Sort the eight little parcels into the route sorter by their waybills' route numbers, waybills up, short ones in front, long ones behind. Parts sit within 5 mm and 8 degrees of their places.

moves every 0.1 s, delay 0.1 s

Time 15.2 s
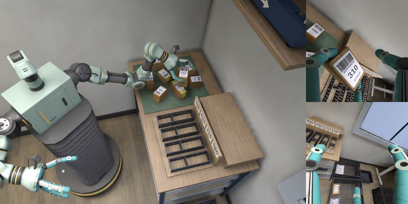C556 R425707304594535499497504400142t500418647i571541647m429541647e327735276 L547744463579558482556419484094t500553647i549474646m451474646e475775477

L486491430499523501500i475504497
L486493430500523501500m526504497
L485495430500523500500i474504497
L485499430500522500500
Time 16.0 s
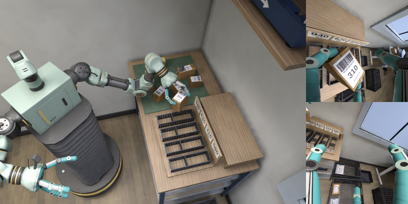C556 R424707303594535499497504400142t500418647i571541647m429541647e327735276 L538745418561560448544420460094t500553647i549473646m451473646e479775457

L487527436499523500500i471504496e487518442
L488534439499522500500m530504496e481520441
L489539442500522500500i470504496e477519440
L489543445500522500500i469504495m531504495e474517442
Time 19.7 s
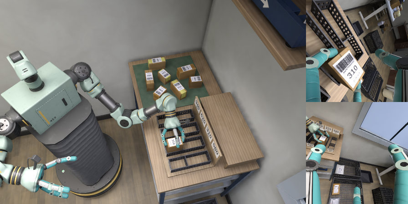C556 R424707303594535499497505400142t500418647i571541647m429541647e327735276 L531793377517563424515422439094t500553647i549473646m451473646e458787413

L499518501t500508500i461504493m538503493e494500491
L499512501t500509500i462503494m537502494
L499507501i463502495m536502495
L499503501i464503495m535503495
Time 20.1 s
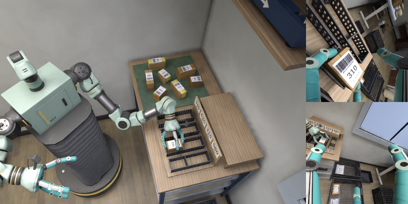C556 R424707303594535499497505400142t500418647i571541647m429541647e327735276 L531799377517563424515422439100t500560647i549471647m451471647e457788411

Li465503495m535503495
Lm534503496
Li466503496m533502496
L500501501i467503496m532502496
Li468502497m531502497
Li469502497m530502497
Lm530501497
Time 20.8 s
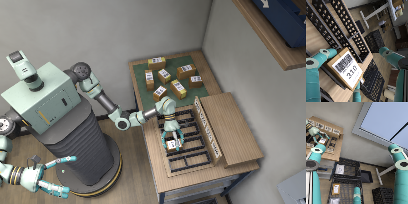C556 R424707303594535499497505400142t500418647i571541647m429541647e327735276 L531799377518563424514422439102t500562647i549470647m451470647e457788411

L500499501i470502497m529501497
Li471502497m528501498
Li472502497m527501498
Li473502498m526501498
L499499501i474502498m526501498
Li475502498m525501498
Li476502498m524501498
Li477502499
Lm522501499
Li478502499
L500499501i479502499m521502499
Li480502499m520502499
Lt500499500i480503498
Lt500506500i487499500m513498501
Li489498501m511498501
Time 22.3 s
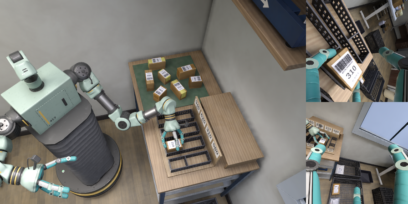C556 R424707303594535499497505400142t500418647i571541647m429541647e327735276 L531799377518563424515422439104t500563647i549469647m450469647e457788411

Li491498501m509497501
Li492498501m508498501
Li494498501m506498501
Li495498500m504498500
Li497498500m503498500
Li499498500m501498500
Li500498500m500498500
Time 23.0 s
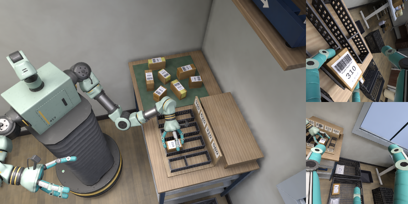C556 R424707303594535499497505400142t500418647i571541647m429541647e327735276 L531799377518563424515422439110t500568647i550467648m449466648e457788411

Li501498500m499498500
Li502498499m498498499
Li503498499m497498499
Li506501499m495500499
Li506502499m495502499
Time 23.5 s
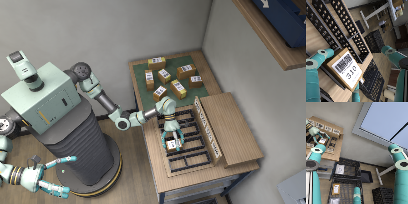C556 R424707303594535499497505400142t500418647i571541647m429541647e327735276 L532799377518563424515422439115t500568647i553464647m446464647e457788411

hold
Lm498501500
L499497501
L499496501m499500500
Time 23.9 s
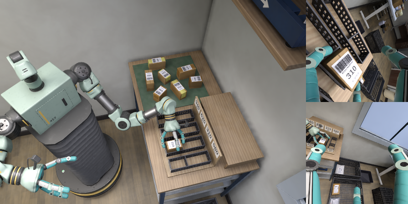C556 R424707303594535499497505400142t500418647i571541647m429541647e327735276 L531799377518563424515422439119t500568647i558466646m442466647e457788411

L499490501
L499481502
L500473502
L500470501
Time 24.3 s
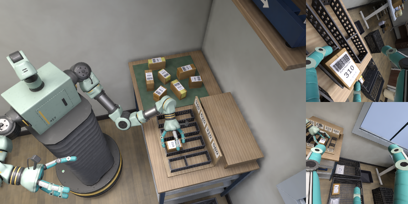C556 R424707303594535499497505400142t500418647i571541647m429541647e327735276 L531795377518563425515422439119t500568647i558466646m441466647e458787412

L500474501
L500480501
L499487501
hold
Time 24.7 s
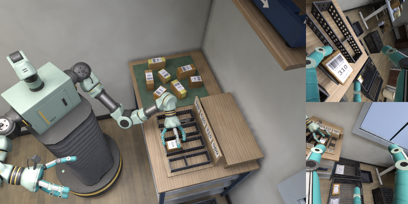C556 R424707303594535499497505400142t500418647i571541647m429541647e327735276 L532788377518563425515422439119t500568647i558466646m441466647e461785413

L499496501
hold
hold
hold
B500498498
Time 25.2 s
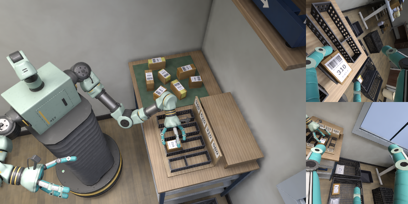C556 R424707303594535499497505400142t500418647i571541647m429541647e327735276 L531788377518563424515422439119t500568647i558466646m441466647e461785413

B498490489
B494477475
B491468465
B491468466
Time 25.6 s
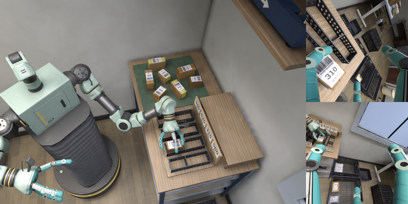C556 R413707296593535493491504400142t500418647i571541647m429541647e312735274 L524788363513563423511422438119t500568647i558466646m441466647e454785403

B495479478
hold
hold
hold
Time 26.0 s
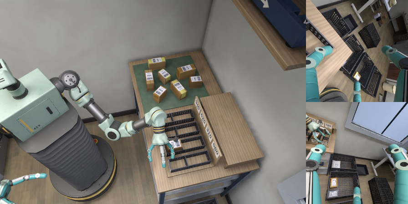C556 R401707289593535490487505401142t500418647i571541647m429541647e304734272 L515787352510563423508423437119t500568647i558466646m441466647e449785396

hold
hold
hold
hold
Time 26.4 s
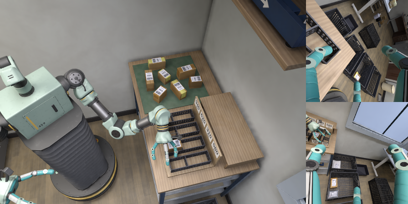C556 R402707290593535489487504401142t500418647i571541647m429541647e303735273 L516788353510563423508422438119t500568647i558466646m441466647e449785396

hold
hold
hold
hold
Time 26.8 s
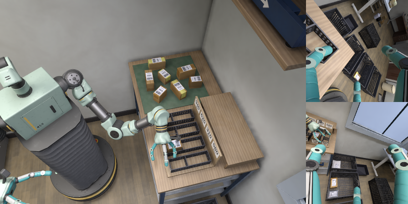C556 R402707290593535490487505401142t500418647i571541647m429541647e303735272 L516788353510563423509422438119t500568647i558466646m441466647e449785396

hold
hold
L501498505t500495500i495503500m504502500
L504499511t500488500i489506500m510506500
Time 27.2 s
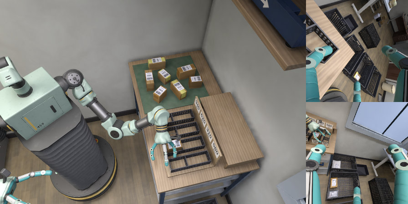C556 R402707290593535490487505401142t500418647i571541647m429541647e303735272 L516788353510563423508422437117t500566647i557467646m442467647e449785396

L508500522500498500500t500489500i489506500m510506500
L512501533501497500500t500493500i489506500m510506500
L517501546501496500500t500496500i495503500m509505500
L521500556501495501500t500496500i496503500m504502500
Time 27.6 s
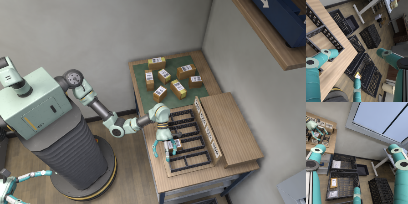C556 R402707290593535490487505401142t500418647i571541647m429541647e303735272 L519788361512564424510423437090t500555647i545474646m455474647e452786402

L525501563501495501500t500494500i497502500m504502500
L526501566502494501500t500501500i495503500m505503500
L526502567502494500500t500490499i482510497m519511497
L525501568502494500500t500498500i497501500m502501500
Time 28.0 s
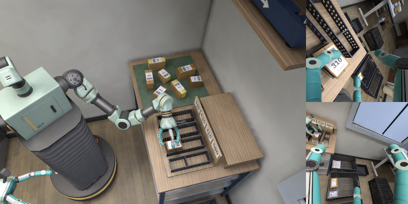C556 R402707290593535490487504401142t500418647i571541647m429541647e303735272 L527789381516565426514424437074t500550647i537479646m463479646e459787415

L524502568502494500500t500498500i505497501m495497501
L523501569502494501500m491495501
L521501569502494501500
L519501570502494501500
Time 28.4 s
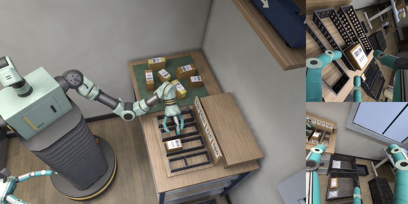C556 R402707290593535490487504401142t500418647i571541647m429541647e303735272 L535790402520567428519426436079t500548647i541476647m459477647e464785429

L517501570501494500500
L515501571502494500500
L513501571502493500500
L512501571502493500500e509485536
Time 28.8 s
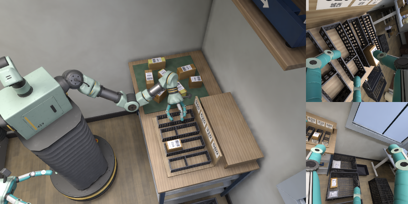C556 R402707290593535490487504401142t500418647i571541647m429541647e303735272 L540791424524568431524427436080t500548647i542476647m459476647e467782443

L510501571502493500500e509483533
L508501572502494500500e508481534
L506501572502494501500
L504501572502494501500
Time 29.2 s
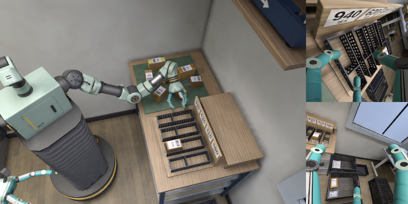C556 R402707290593535490487504401142t500418647i571541647m429541647e303735272 L544792446529569434528428437080t500548647i542476647m459476647e469776455

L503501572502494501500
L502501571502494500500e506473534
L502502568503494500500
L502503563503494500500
